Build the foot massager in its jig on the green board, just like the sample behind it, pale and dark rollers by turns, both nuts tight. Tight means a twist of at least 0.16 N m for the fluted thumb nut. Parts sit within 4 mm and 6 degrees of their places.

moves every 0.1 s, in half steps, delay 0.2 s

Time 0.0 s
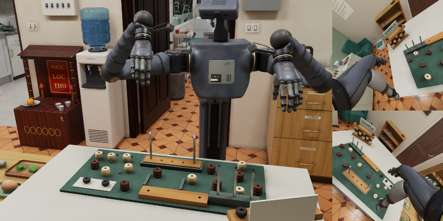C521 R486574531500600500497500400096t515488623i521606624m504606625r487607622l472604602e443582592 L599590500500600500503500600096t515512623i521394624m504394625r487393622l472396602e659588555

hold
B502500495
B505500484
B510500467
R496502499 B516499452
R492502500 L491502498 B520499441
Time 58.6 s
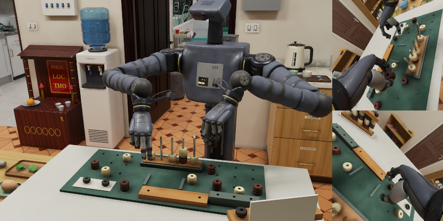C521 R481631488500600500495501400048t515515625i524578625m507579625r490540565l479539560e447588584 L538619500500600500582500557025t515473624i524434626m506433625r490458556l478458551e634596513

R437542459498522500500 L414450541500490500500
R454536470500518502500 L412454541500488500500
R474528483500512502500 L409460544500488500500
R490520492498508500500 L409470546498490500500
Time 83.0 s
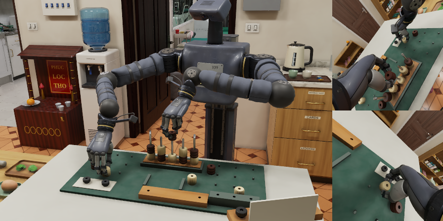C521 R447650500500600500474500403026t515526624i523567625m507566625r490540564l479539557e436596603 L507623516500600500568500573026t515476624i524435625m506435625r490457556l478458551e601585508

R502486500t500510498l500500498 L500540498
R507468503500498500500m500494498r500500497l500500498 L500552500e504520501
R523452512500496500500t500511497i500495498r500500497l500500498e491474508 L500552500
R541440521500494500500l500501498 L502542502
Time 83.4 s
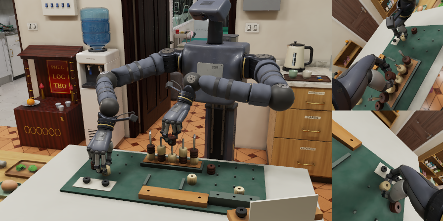C521 R447647501500600500475500403026t515525624i523567625m506566625r490540561l479540555e436595603 L507631516500600500568500573026t515476624i524435625m506435625r490457556l478458551e601589508

R552428527500494500500r500501497l500501498 L502528502
R559422530500492500500t501513497i499494499m500493498l500501498 L502516500t500493499i499503499m500505498
R561420531502492500500t501514497 L500508500t500498500i500501500m500502500
R561420529502492498500r499501499l500501499 L500504500t500501500i500499500m500499500
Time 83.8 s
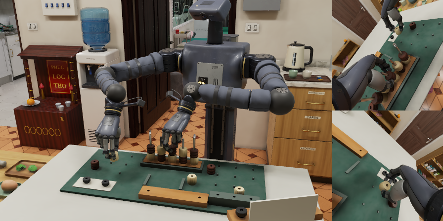C521 R457633506499600499479499402026t515526624i524567625m506566625r490541557l478541552e433589606 L507638516500600500568500573026t515476624i524435625m506435625r490457556l478458551e602592509

R559420530502492498500i499493498m500493497e499460496 Lt500502500i500497500m500497500
R559420532500492500500r500502499 Lt500503500i500496500m500496500
R563420531500492500500 L500496500t500504500i500495500m500495500
R565426530502492500500 L500490500t500503500i500495500m500495500r500500503l501502502
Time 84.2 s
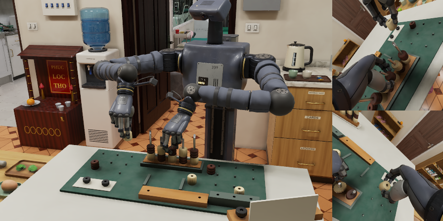C521 R470615513500600499485499401025t515526624i524566625m506565625r490542556l478542551e433581606 L507639516500600500568500573031t515478625i524433625m507433625r490457556l478458551e602593509

R565442532502492500500 L500474500t500506500i500491500m500491500r500501504l500501503
R561460531 L502454500t500504500r500502507l501502506
R545490522500496500500 L504432491500504500500r500501504l500501504
R527514513 L510422480500510500500r500499503
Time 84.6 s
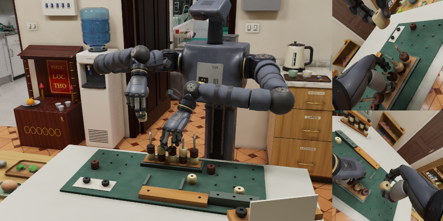C521 R484603520500600500490500401025t515526624i524566625m506565625r490543556l478542551e434575603 L508633515500600500568501573045t515484625i524424625m507424626r490458560l478460554e602590508

R511520506502498498500 L523444451500512500500r500500502l500500502
R502514500 L537480426502512500500
L543516416502510500500e561504501
L543542418500510500500r500500502l500500501
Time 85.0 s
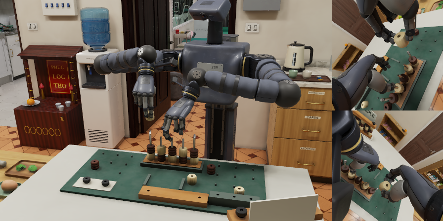C521 R487605522500600500492500400025t515526624i524566625m506565625r490543556l478542551e434576603 L512622506500600500574500568048t515485625i524422625m507422626r490459564l478461558e610585507

L541558425500512500500r500500502
L536564432500512500500r500501501l501500501
L527562448498510500500r500501501
L518556466498508500500
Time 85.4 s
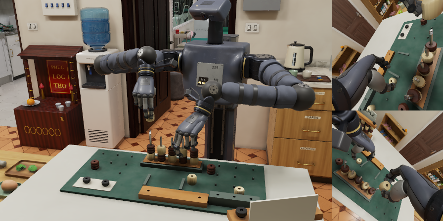C521 R487606521500600500492500400025t515526624i524566625m506565625r490543556l478542551e434577603 L521633489500600501579499561048t515485625i524422625m507422626r490459566l478461559e621590509

L509540484
L503524495500502500500
L500512500
hold
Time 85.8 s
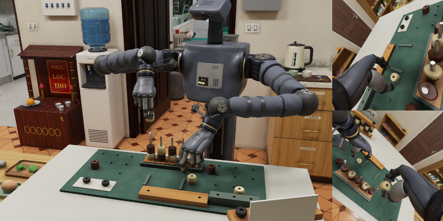C521 R487606521500600500492500400025t515526624i524566625m506565625r490543556l478542551e434577603 L524642485500600500582500558048t515485625i524422625m507422626r490460566l479461559e623594510

L500500500
hold
R500502502 L500502500
R500508500 L500512500
R500518500 L500524500
R500526500e497508505 L500530500
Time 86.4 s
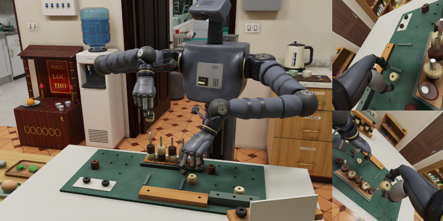C521 R487606521500600500492500400025t515526624i524566625m506565625r490543556l478542551e434577603 L524643484500600500582500558048t515485625i524422625m507422626r490460566l479461559e623595510

R498530498e497510505 L500530500t500495500i500504500m500505500
R498530498e499508504 L500522502t500494500i500505500m500506500
R500528500e498512502 L500516502i500505500m500506500
R500518500 Lt500495500i500505500m500506500
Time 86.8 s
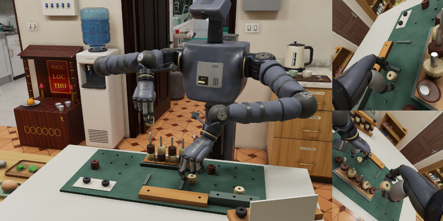C521 R487612521500600500492500400025t515526624i524566625m506565625r490543556l478542551e434579604 L524649484500600500582500558044t515483625i524424625m507425626r490460566l479461559e623598511

R500510500 L500500500t500495500i500505500m500506500
R500508502 Lt500495500i500505500m500506500
R500510502 Lt500495500i500505500m500506500
R500512500 Lt500499500i500505500m500501500
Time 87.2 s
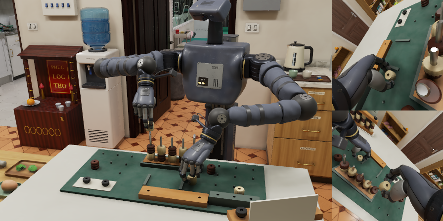C521 R487616521500600500492500400025t515526624i524566625m506565625r490543556l478542551e434581604 L524651484500600500582500558030t515476625i524431625m507432626r490460566l479461559e623599511

R500510500 Li500505500
R500506500 Lt500494498i500501499m500504498r500500499
Lt501488497i499502499m500507498r500500497l500500498
Lt501486497i499503499
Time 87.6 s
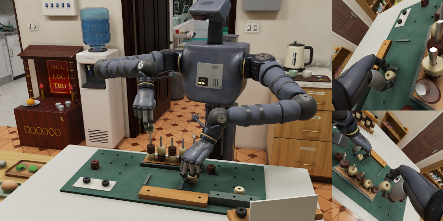C521 R487618521500600500492500400025t515526624i524566625m506565625r490543556l478542551e434582604 L523651484500600500582500558028t515476625i524434626m507434626r490460566l479461559e623599511

Lt501488498i499505499r500500497l500500497
R500500500 L500498500r500500497
R500510500 L500486502500498500500t501488497m499507497r500500497l501499498e502486498
R500520500 L501470506500496500500r500500497l501499498
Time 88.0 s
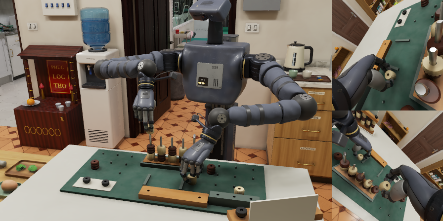C521 R487618521500600500492500400025t515526624i524566625m506565625r490543556l478542551e434582604 L524651485500600500582500558026t515474625i524434625m507434626r490460563l479460557e623599511

R500534502 L504452520500488500500r500500497l500499498
R500544502 L506436533500482500500i499506498l500500498
R500544500 L508422541500476500500t500487496m500508497r500499497l500500498
R500536500 L506414544500474500500t500485496i499507498l500500498
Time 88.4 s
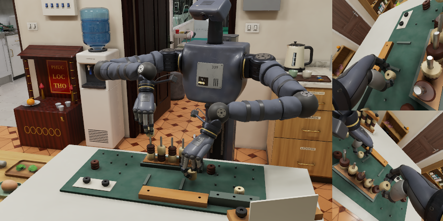C521 R487624521500600500492500400025t515526624i524566625m506565625r490543556l478542551e434585605 L524643487500600500578500563025t516474624i524434625m506434626r491460559l479459554e624594510

R500524500 L506412544500472500500e488456492
R500514502t500510498i499495499m500495499 L506410542500472500500r499499499l500499499
R500508500t500504500i500498500m500498500 L506410544502472498500l500499499
Rt500499500i500501500m500501500 L507412546502474498500
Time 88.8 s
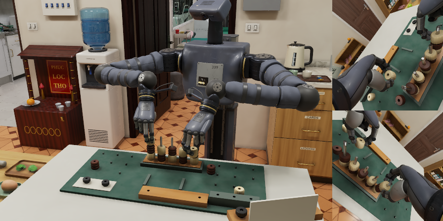C521 R487630521501600500492500400025t515526624i524566625m506565625r490543556l478542551e434588605 L526625497499600499564501577025t515474624i524434625m506435625r491459557l479459552e622585508

Rt500498500i500502500m500502500 L507420546500476500500r500498499
Rt500497500i500504500m500504500 L506434544500478500500
R500498500t500496500i500504500m500504500 L507466535502482498500e476468501
R500492500t500497500m500504500r500498502l500499501e498488500 L504494524502490498500
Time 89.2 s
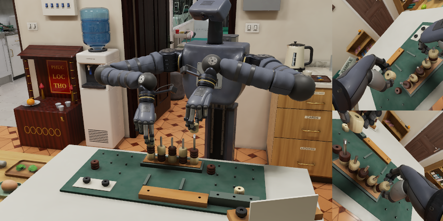C521 R487631521500600500492500400030t515523625i524568625m506567626r490543556l478542551e434589605 L527607506499600499548501588025t515474624i524434625m506435625r490458556l478458551e615577508

R500474500t500494500i500508500m500509500r500498506l500499503e500480498 L502508512502496500500
R496458499r500500505l500499503 L501510504
R471458497500502500500r500499503l501498506
R442466493500506500500r500500502
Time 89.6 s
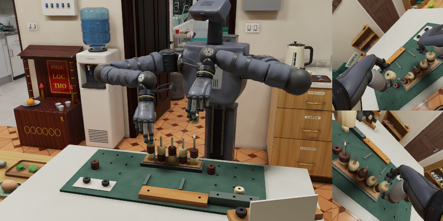C521 R487628521500600500492500400042t515518625i524575625m506575626r490541560l478541553e433586605 L528605511500600500542500591025t515474624i524434625m506435625r490457556l478458551e614575508

R419490491500508500500r499500503l500500503
R408512489500508500500r499501503l500500502
R406526489500508500500r500500502
R408532489500508500500r500500502 L500500500
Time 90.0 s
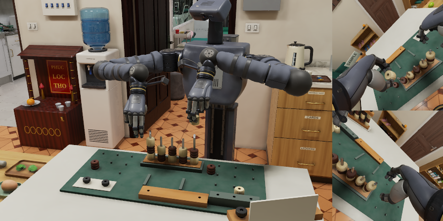C521 R473623519500600500487500401047t515516625i524578625m506578626r490541563l478539558e431585611 L528606511500600500542500591025t515474624i524434625m506435625r490457556l478458551e614575508

R411536491500508502500r500499501e493508526
R411540491498508502500r500499501e496508519
R412542488498508500500e497510515
R415542490500508500500
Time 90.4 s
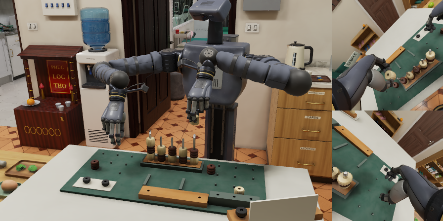C521 R453630517500600500482500402048t515516625i524578625m506578626r490541565l478539559e429587617 L528606510500600500542500591025t515474624i524434625m506435625r490457556l478458551e614575508

R431540493500508500500
R450534493498506500500
R471528497498504502500
R488520500
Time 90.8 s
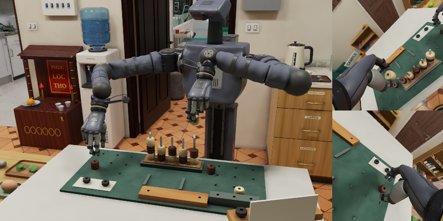C521 R437639514501600500476500403048t515516625i524578625m506578626r490540566l478539559e429590618 L528606510500600500542500591025t515474624i524434625m506435625r490457556l478458551e614575508

R498510498
hold
hold
hold
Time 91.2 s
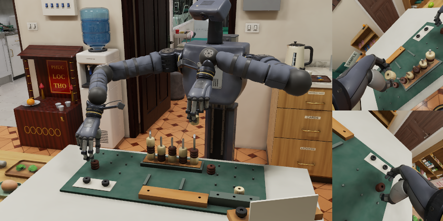C521 R434643514500600500475500403048t515516625i524578625m506578626r490540566l478539559e429591618 L528606511500600500542500591025t515474624i524434625m506435625r490457556l478458551e614575508

R500512502 L500508500
R500526500 L500518500
R500532498 L502526500
R502528498t500505500i500496500m500495500 L502530500
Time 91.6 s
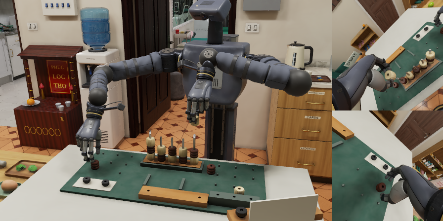C521 R434645514500600500475500403048t515516625i524578625m506578626r490540566l478539559e430592618 L528608511500600500542500591025t515474624i524434625m506435625r490457556l478458551e614576508

R502522500i500495500 L502530500
R500514500t500505500i500495500m500495500 L500526500
R500506500t500505500i500495500m500494500 L500520500
Rt500505500i500495500m500494500 L500512500
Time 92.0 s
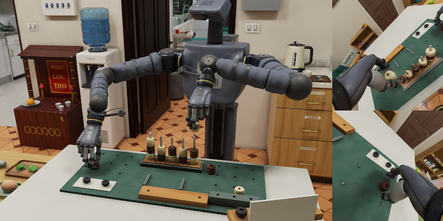C521 R434650514500600500475500403038t515520625i524574625m506573626r490540566l478539559e430594617 L528614510500600501542500591025t515474624i524434625m506435625r490457556l478458551e615579507

Rt500505500i500495500m500494500 L500508500
Rt500505500i500495500m500494500 L502510502
Rt500502500i500495500m500494500 L502512502
Rt500500499i500495500m500500499 L500510500
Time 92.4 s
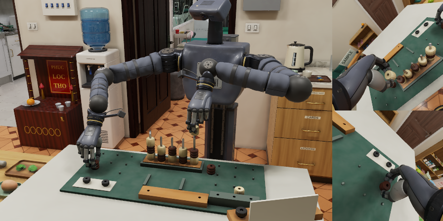C521 R434651514500600500475500403028t515525625i524568625m506567626r490540566l478539559e430594617 L528616510500600500542500591025t515474624i524434625m506435625r490457556l478458551e615581507

Rt500507498i499498499m500497498
Rt501514497i499497499m500495498r500500498l501501498 L500502500
Rt501516496i499496498m500494498r500500497
Rt501512498i499496499l501500497
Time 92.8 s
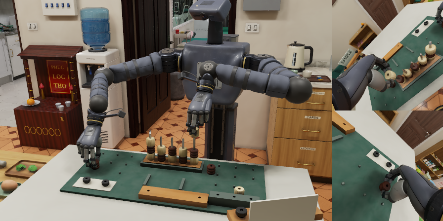C521 R434651514500600500475500403026t515525624i524566625m506566625r490540565l479539559e430594617 L528618510500600500542500591025t515474624i524434625m506435625r490457556l478458551e615582508

Rr500500497l500500498 L500500500
Rr500500497l500500498 L500510500
Ri500495499l500500498 L500520500
Rr500500497l501501498 L500534500
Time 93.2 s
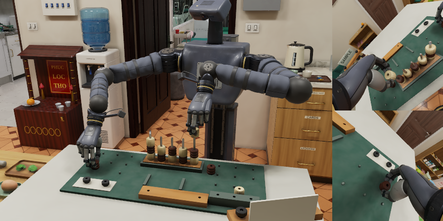C521 R434651514500600500475500403025t515526625i523567625m506566626r490540561l479540556e430594617 L528619510500600500542500591025t515474624i524434625m506435625r490457556l478458551e615582508

Rt501512497l500501498 L500544500
Rr500501497l500501498 L502544500
Rl500500498 L500536500
Rt501513497i499494499m500493498l500501498 L500524500
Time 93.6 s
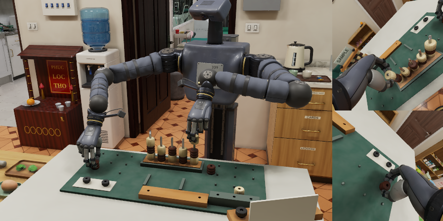C521 R434651514500600500475500403025t515526625i524567625m506566626r490540559l479541553e430594617 L528627510500600501542500591025t515474624i524434625m506435625r490457556l478458551e616587508

Rr500501499 L500514500t500489498i499505499m500506498
R500500500i499494498 L500508500t500496499i500502499m500502499
Lt500501500i500499500m500499500
Rr499501499 Lt500502500i500498500m500498500
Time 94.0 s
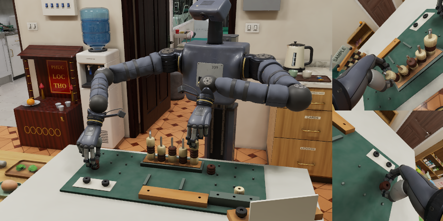C521 R434650514500600500475500403025t515526625i524566626m507566626r490542557l478542551e430594617 L528631510500600500542500591026t515475624i524434625m506435626r490457556l478458551e616589508

Lt500503500i500496500m500497500
L500496500t500504500i500496500m500496500
L500490500i500496500m500495500r500502502l500501502
L502476500t500507500i500492500m500490500r500501504l500501503
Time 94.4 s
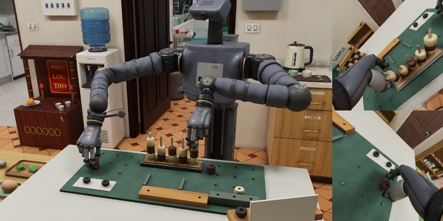C521 R434651514500600500475500403025t515526625i524566625m507566626r490542556l478542551e430594617 L528631510500600500542500591033t515478624i524430625m506431626r490457556l478458551e616589508

L506466497500502500500m500492500r500503504l501503504
L522486486498512500500r500501506l501501505e537488503
L540520474500524498500r500501503e571502509
L549550468500532500500r500500502l500500503e589518518
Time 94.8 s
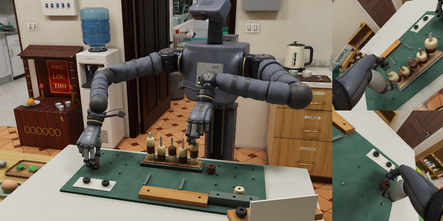C521 R434651514500600500475500403025t515526625i524566625m507566626r490542556l478542551e430594617 L530626509500600500545500589047t515484624i524423625m506422626r490460561l479461555e619586508

L549562468500532500500r500500502
L539556472500528500500l500500502
L530544478500522500500r500500502
L520530486500514500500r500500502
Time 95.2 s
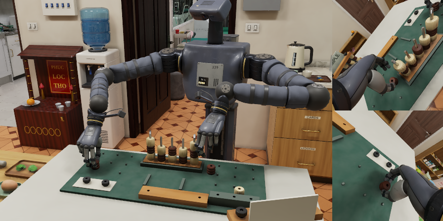C521 R434650514499600500475500403025t515526625i524566625m507566626r490542556l478542551e430594617 L540638502500600500564500577048t515485624i524422625m506422626r490460564l478461558e636591512

L511518494500508500500
L504510497500504502500
hold
L500500500500500500500
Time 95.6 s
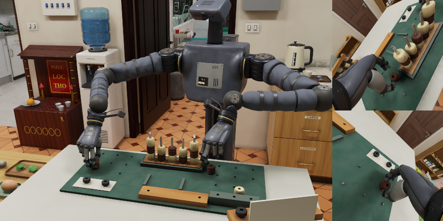C521 R434651514500600500475500403025t515526625i524566625m507566626r490542556l478542551e430594617 L542643501500600500570500571048t515485624i524422625m506422626r490460566l478461559e641592515

hold
hold
L500512500
L500524500
L500532502
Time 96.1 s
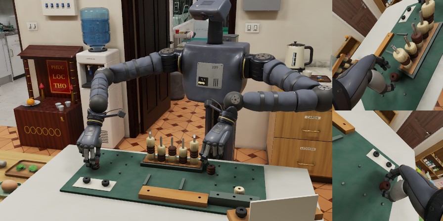C521 R434651514500600500475500403025t515526625i524566625m507566626r490542556l478542551e430594617 L543644500500600500570500571048t515485624i524422625m506422626r490460566l478461559e641593515

L500530502t500496500i500504501m500505500
L500522500t500495500m500506500
L500514500t500495500i500505500
Lt500496500i500506500m500506500
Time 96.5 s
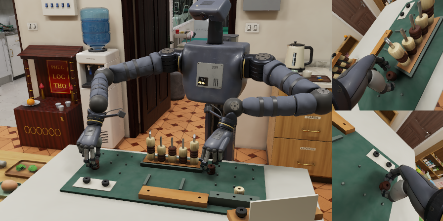C521 R434651514499600500475500403025t515526625i524566625m507566626r490542556l478542551e430594617 L543650501500600500570500571042t515482624i524425626m506425626r490460566l478461559e641596515

Rt502513497r500501500 L500502502t500496500i500506500m500506500
Lt500496500i500506500m500506500
Lt500496500i500506500m500506500
L500500500t500495500i500506500m500506500
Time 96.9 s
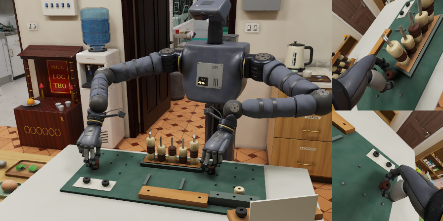C521 R434651514500600500475500403025t516526625i524566625m507566626r490543556l478542551e430594617 L543650501500600500570500571031t515477624i524432626m506432626r490460566l478461559e641596515

Lt500500499i500506500m500503500
Lt500494499i499503499m500502499
L500498500t501488497i499504498m500504497r500500497l500500498
L500484500t502482496i499505498m500506497l501500497
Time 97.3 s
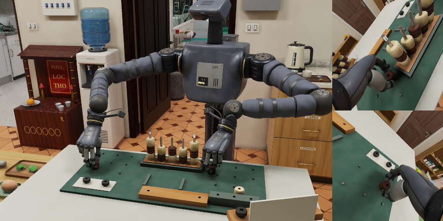C521 R434651514500600500475500403025t516526625i524566625m507566626r490543556l478542551e430594617 L542650501500600500570500571027t515478624i524436626m506436626r490460566l478461559e641596515

L500466500t502484496i499506498r500500497
L498442500500498500500i499508498m499507498r500500497l501499498e501470494
L496420503500496500500r500500497l500500498e494460491
L491404506500496500500t501486497r500500497l500500498e484454489
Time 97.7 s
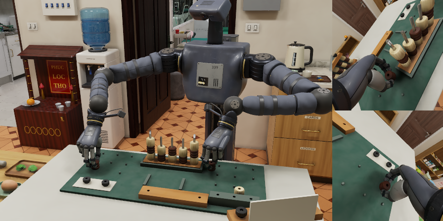C521 R434651514499600500475500403025t516526625i524566625m507566626r490543556l478542551e430594617 L542644501500600500570500572025t515475624i524435626m506435625r490460562l479460556e641593515

L485398509500494500500r500500497l500500498
L476398513500494500500
L463404519500494498500r500499497l500499498
L444418527500494498500
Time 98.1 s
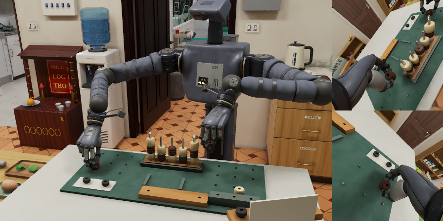C521 R434651514499600500475500403025t516526625i524566625m507566626r490543556l478542551e430594617 L539622502500600500567501574025t515475624i524435626m506436625r490460559l479460554e636583512

L429434536500496500500e411458482
L424458539500496500500r499499499l500499498e410466487
L430480538500496500500e415476494
L450504528500496500500
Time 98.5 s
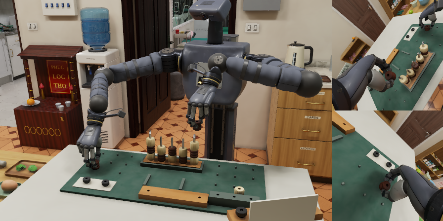C521 R434650514500600500475500403025t516526625i524566625m507566626r490543556l478542551e430594617 L525608509500600500564500577025t515475624i524435626m506436625r490459557l478459552e618575508

L472518513r500498499
Rt501514496m499493497 L487518505
L498514502
hold
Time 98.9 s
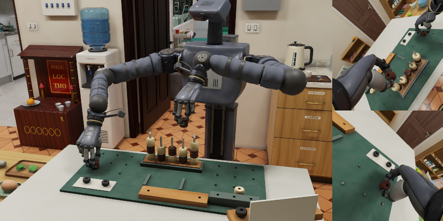C521 R434651514500600500475500403025t516526625i524566625m506566626r490543556l478542551e430595617 L518610513501600500562500578025t515475624i524435626m506436625r490457556l478458551e609575508

hold
L500500500
hold
hold
L500508500
